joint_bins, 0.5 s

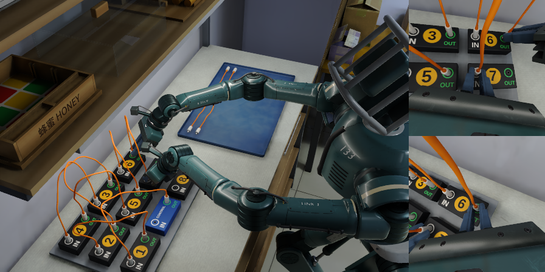R joints 82 27 -83 52 -102 50 7, 738 -205 886, 60 20 -78, 33 -94 1, 12. L joints 88 -1 -98 51 -104 46 29, 673 -87 882, 54 -33 -77, -51 -86 1, 13. Torso joints 319. Base. Camera 455 871 1882, 3 -76 -65, -100 -4 0

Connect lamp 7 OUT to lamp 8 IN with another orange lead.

129 130 128 132 127 129 130 58 130 131 127 135 126 129 133 57 128 128 128 128
